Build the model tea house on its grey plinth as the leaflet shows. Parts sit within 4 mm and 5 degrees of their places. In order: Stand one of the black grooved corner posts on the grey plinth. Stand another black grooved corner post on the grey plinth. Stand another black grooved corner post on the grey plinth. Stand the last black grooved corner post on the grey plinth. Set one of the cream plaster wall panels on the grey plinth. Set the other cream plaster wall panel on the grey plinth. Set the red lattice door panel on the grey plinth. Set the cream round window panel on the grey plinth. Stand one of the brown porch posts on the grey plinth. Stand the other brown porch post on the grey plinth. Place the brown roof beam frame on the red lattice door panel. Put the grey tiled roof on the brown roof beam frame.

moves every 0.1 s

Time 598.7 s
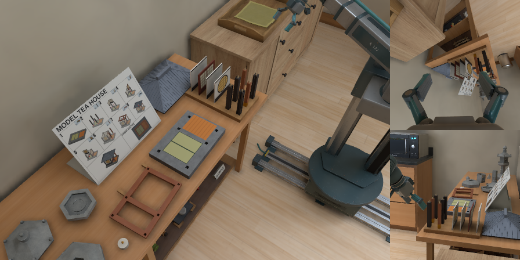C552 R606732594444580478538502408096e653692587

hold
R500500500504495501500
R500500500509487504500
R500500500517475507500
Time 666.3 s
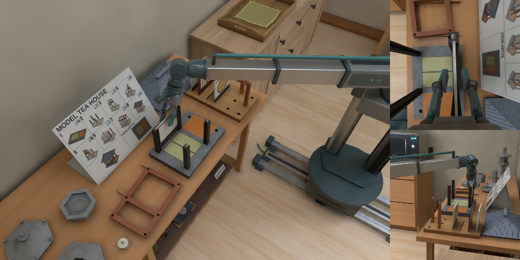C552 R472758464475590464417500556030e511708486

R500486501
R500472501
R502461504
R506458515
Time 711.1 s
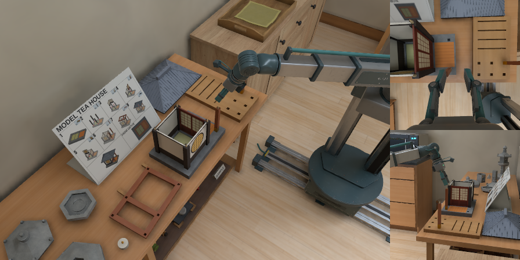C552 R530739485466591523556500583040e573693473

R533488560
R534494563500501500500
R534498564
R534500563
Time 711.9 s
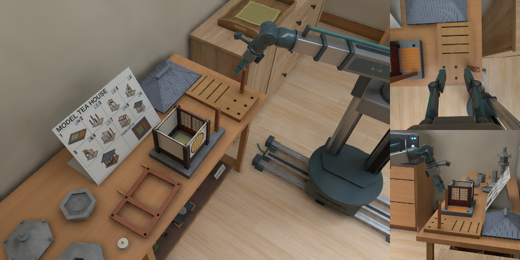C552 R553739526466591523557500582040e595692508

R527525549500501500500
R520533536
R512538521
R505538510
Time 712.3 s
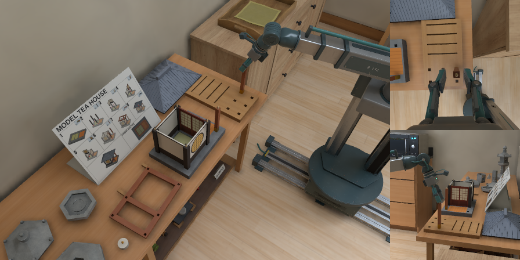C552 R560749538466591523558501582040e603700519

R502532503
R501525500
R500514500
hold
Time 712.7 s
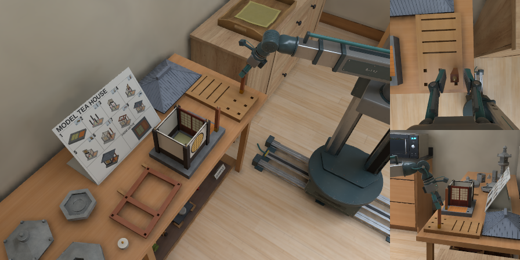C552 R560757538466591523558500582040e604708520

hold
R500500500
hold
hold
R500500500500500500460
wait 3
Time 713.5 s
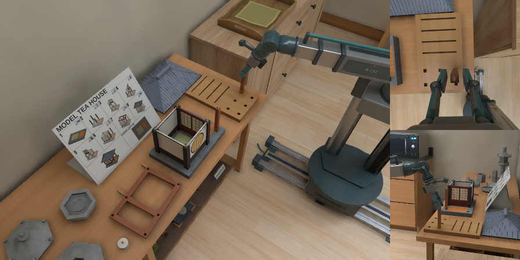C552 R560757538466591523558500582030e604708520

hold
hold
hold
hold
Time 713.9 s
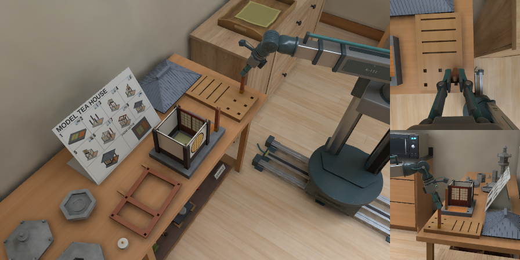C552 R560757538466591523558500582015e604708520

R500497500
R500492500
R500484500
R500476500
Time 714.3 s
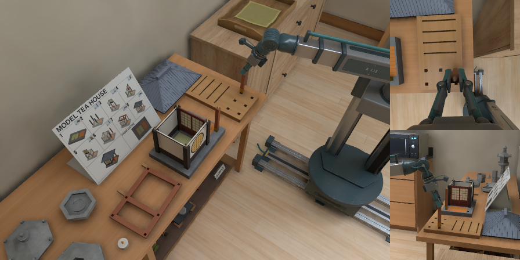C552 R560754538466591523558500582015e604707520

R498471499
R495468497
R486472491
R474479483
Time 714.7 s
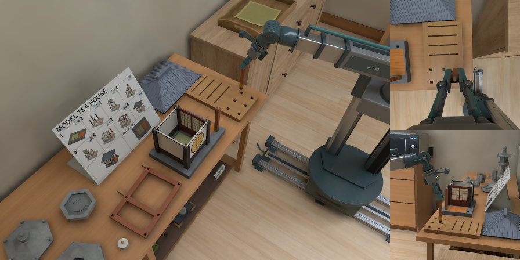C552 R558744537466591523558501582015e602698519

R460488474
R450495468
R445499465500499500500
R444501464
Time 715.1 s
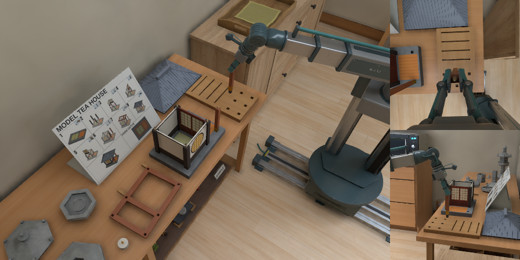C552 R542743527467591524558500582015e587695512

R443502464
R443502464
R443502463500499500500
R443501463
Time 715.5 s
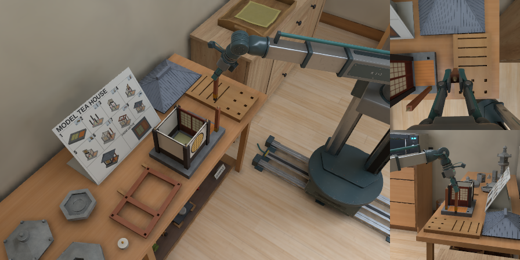C552 R523743515467591523557500582015e569696502

R443501463
R443502463500499501500
R446502466500499501500
R451502468
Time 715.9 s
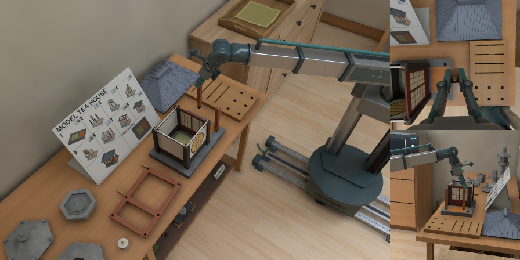C552 R504744503466591523556500583015e550696492

R461501475
R472501481
R483500489
R492500495
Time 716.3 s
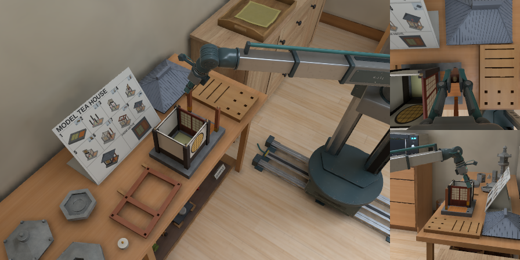C552 R495744498466591523556500583015e539696486

hold
hold
hold
R500506500
R499512500
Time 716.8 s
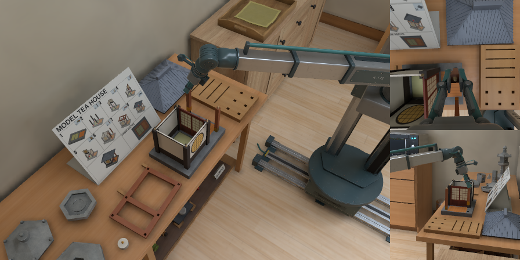C552 R494744497466591523556500583015e539696485

R499517500
R500518500
R500516500
R501514500
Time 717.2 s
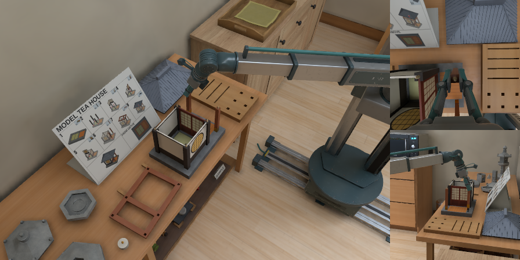C552 R494750497466591523556500583015e539701485

R500513500
R500513500
R500514500
R500513500
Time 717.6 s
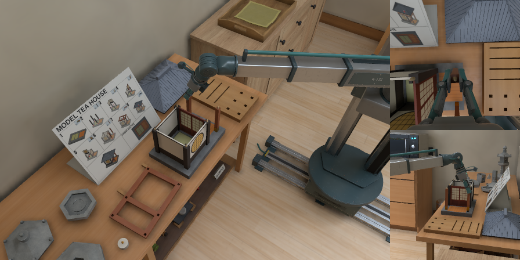C552 R494754497466591523556500583015e539705485

R500509500
hold
hold
R500501500500500500525
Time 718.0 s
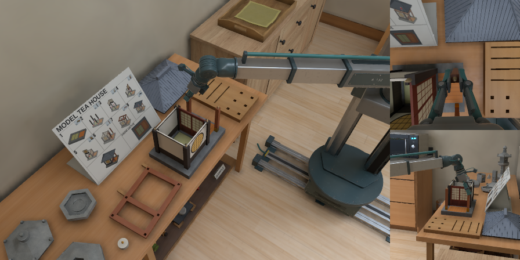C552 R494756497465591523556500583015e539707485

hold
hold
hold
hold
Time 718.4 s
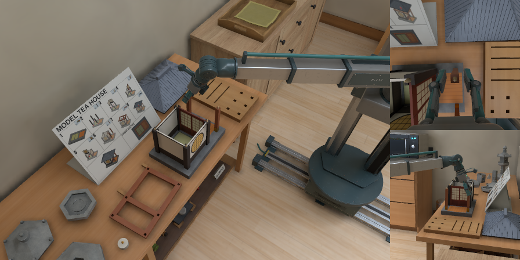C552 R494757497465591523556500583040e539707485

hold
hold
hold
R500494500
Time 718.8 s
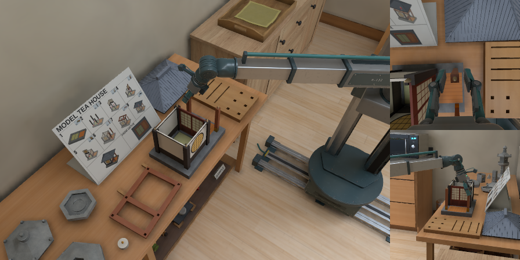C552 R494757497465591523556500583040e539707485

R500487500
R500472499
R501460497500500500506
R503451490
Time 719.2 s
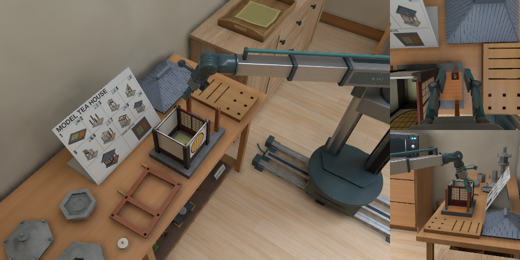C552 R494750497465591523556500583040e539701485

R507450480
R513461464500499499500
R518474450
R522491440
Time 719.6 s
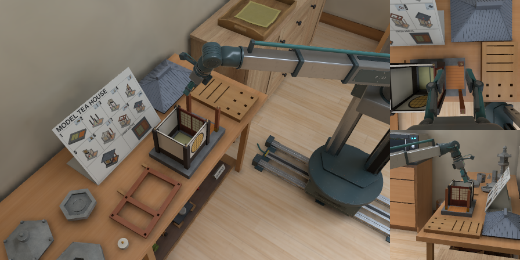C552 R498736487466591523555500583046e542688477

R523502435500499499500
R524512435
R523517435499499499500
R523520436
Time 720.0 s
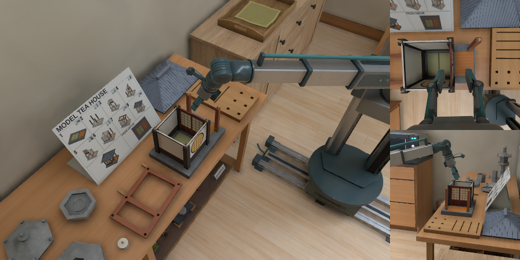C552 R505738466466592522555499584046e548690458

R523521436499499500500
R522520435499499500500
R521520435499499499500
R519521434499499499500
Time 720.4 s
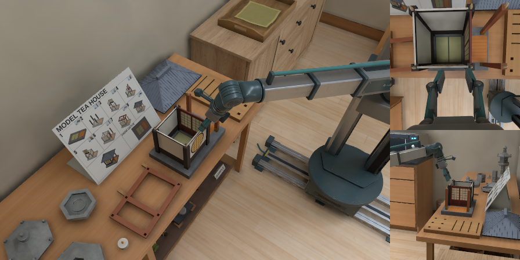C552 R512744445466592521554500584046e555696440

R518521434499499499500
R516521434
R513521434499499499500
R510521433
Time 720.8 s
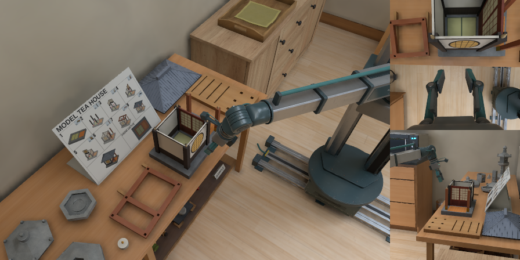C552 R517751423467592521553500585046e559702421

R507521432499498499500
R505520432
R503521432
R501521432500499499500
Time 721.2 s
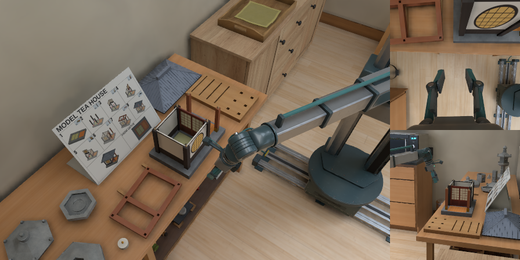C552 R519758400467592520552500586046e559708402

R499520432499499499500
R497520432
R496521432499499499500
R496521432
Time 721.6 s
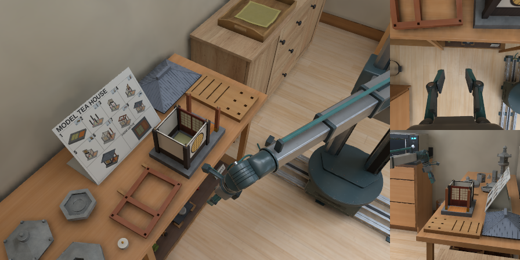C552 R518765378468593519551500586046e557713381

R497520431
R497520432499499500500
R497520432
R496519437499499499500
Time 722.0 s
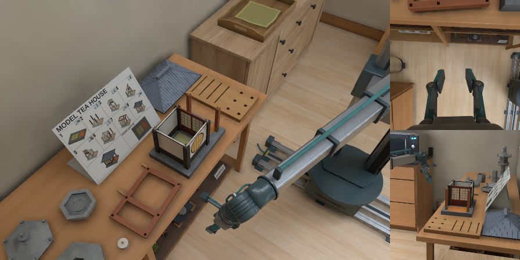C552 R517772355468593518550500586046e554719361

R497516444
R498513458
R499509471500499500500
R499505485
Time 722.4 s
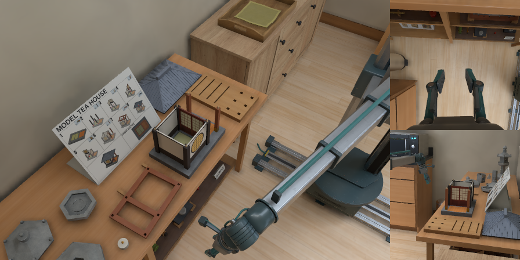C552 R515776340469593518550500587046e552723346

hold
hold
hold
hold
B500494500
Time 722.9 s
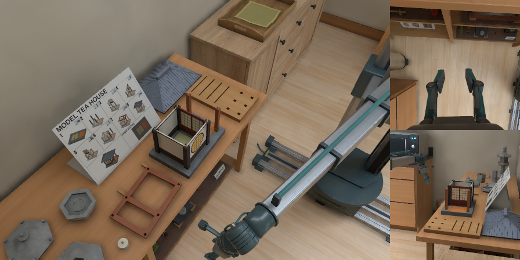C552 R515777338469593518549500587046e552724344

B500483500
B499469500
B499457500
B499447500
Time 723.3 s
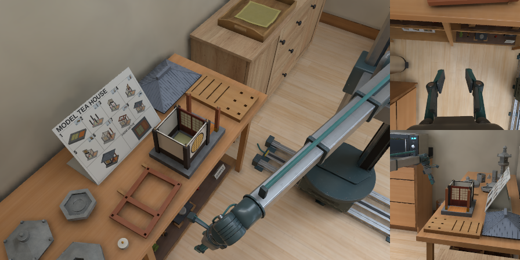C552 R505777346468593518549500587046e543724351

B499440500
B499434500
R500500500 B499432500
B498431500
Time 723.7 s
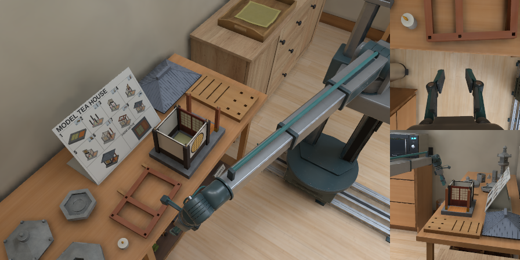C552 R482777361469593518549500587046e522724366

B498434500
B499438500
B500445500
B499455500
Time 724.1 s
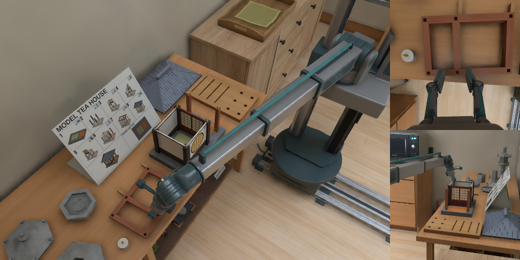C552 R462777375469593518549500587046e501724380

B499466500
B500478500
hold
hold
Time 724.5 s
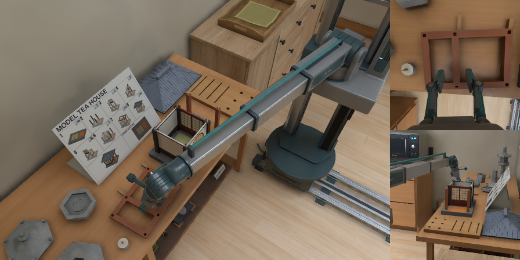C552 R456777380469593518549500587046e492724386

hold
hold
hold
hold
hold
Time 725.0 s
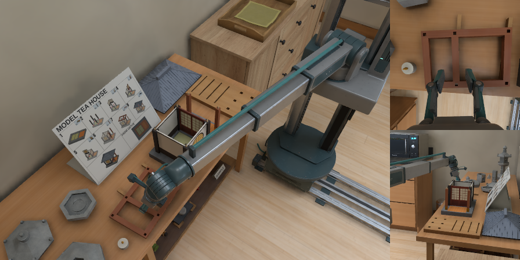C552 R456777380469593518549500587046e493724386

hold
R498503501
R496506503
R492512505
R488517507
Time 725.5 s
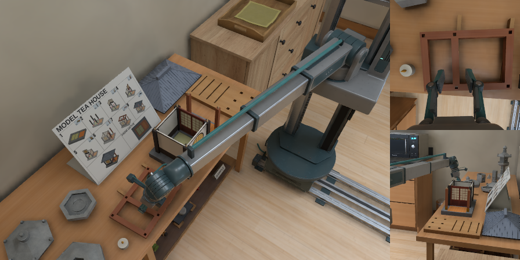C552 R455779381469593518549500587046e492725387

R486521509
R485524509
R487526508
R490526506
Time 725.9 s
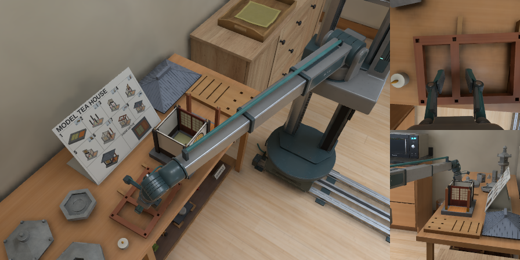C552 R450787384469593518549500587046e488732389

R495522504
R498515502
R500509501
R500504500
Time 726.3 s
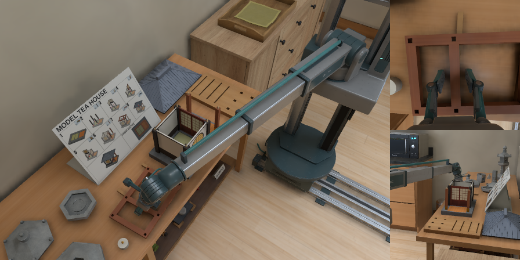C552 R449792384469593518549500587046e486737390

hold
R500500500500500500460
R500500500500500500460
R500500500500500500460
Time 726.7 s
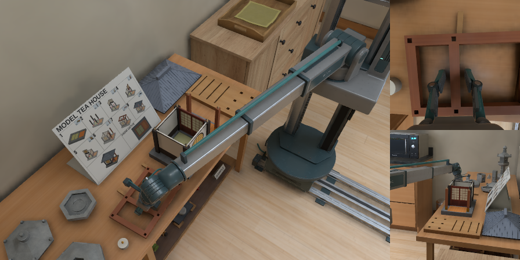C552 R449792384469593518549500587038e486738390

R500500500500500500460
R500500500500500500468
hold
hold
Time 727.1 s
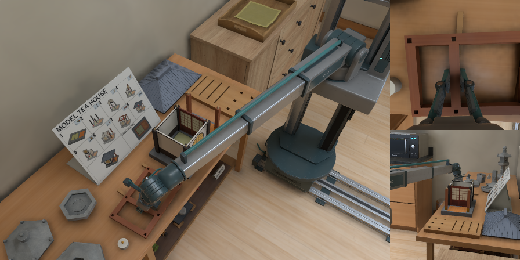C552 R449792384469593518549500587020e486738390

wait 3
R500494499
R500487499
R500473499500499500500
R500461500500497500500
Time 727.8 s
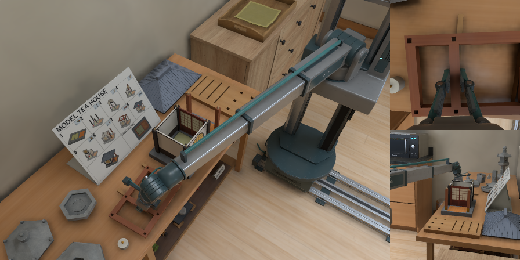C552 R449789384469593518549500587020e486735390

R500451500500490500500
R500448500500484500500
R500452500500479500500
R500458500500477500500
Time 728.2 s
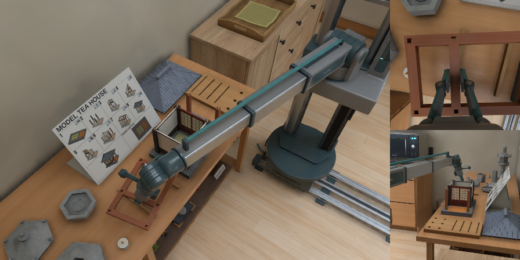C552 R449773384466593513536500593020e488720393

R501463501500476500500
R501465501500475500500
R502466503500475500500
R503466504500476500500
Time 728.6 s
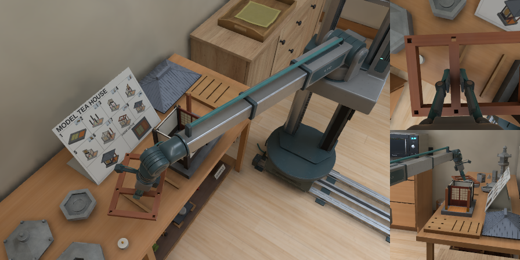C552 R450761384464593503508500600020e489709398

R506467506500476500500
R508468508500476500500
R510470510500475500500
R512472513500475500500
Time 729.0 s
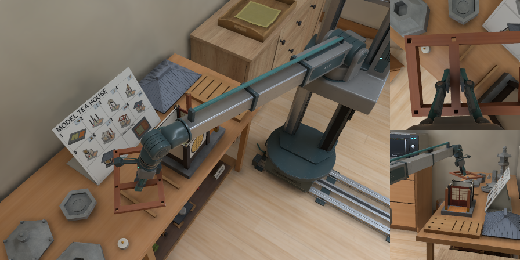C552 R452750387465593493481500598020e492700406

R514475516500475500500
R516476518500476500500
R518480520500476500500
R519483521500476500500
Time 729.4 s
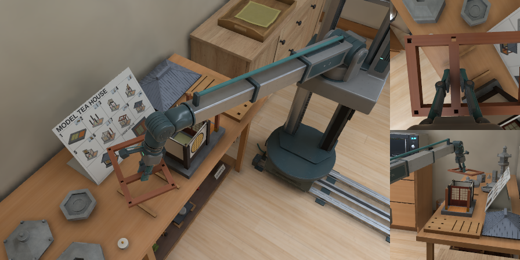C552 R457743392468593483454500589020e495693416

R520487523500475500500
R521490525500475500500
R522493525500475500500
R523496525500476500500
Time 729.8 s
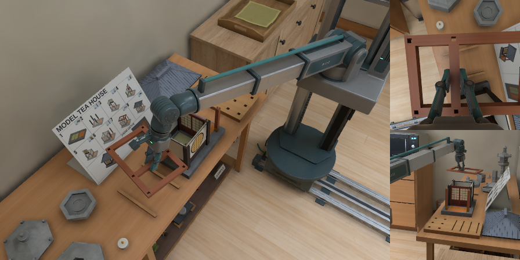C552 R464739400474593475431500572020e499690428

R523498525500476500500
R522500526500476500500
R522501525500475500500
R522501525500475500500
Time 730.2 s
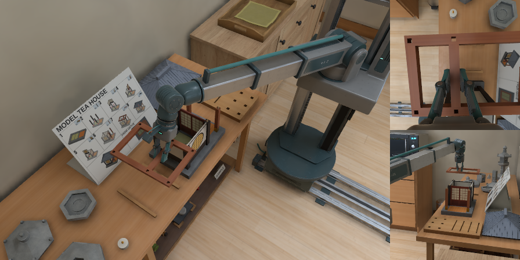C552 R471739408482593469413500550020e503690439

R522501526500475500500
R523501526500476500500
R523502526500476500500
R522502526500476500500
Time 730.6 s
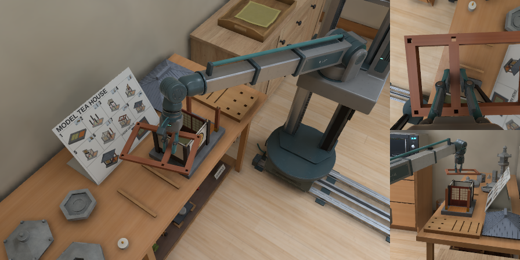C552 R479739416492593465403500524020e505691448

R521502527500475500500
R520502527500475500500
R519502528500475500500
R518502529500475500500
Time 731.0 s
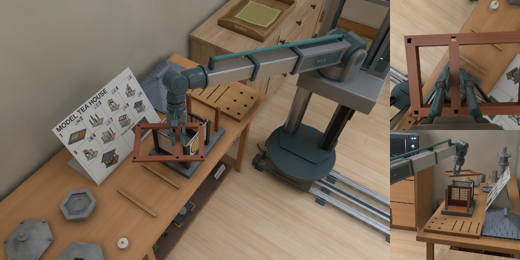C552 R486740425502593464400500496020e507691457

R517502530500476500500
R516502530500476500500
R514502532500476500500
R514502531500475500500
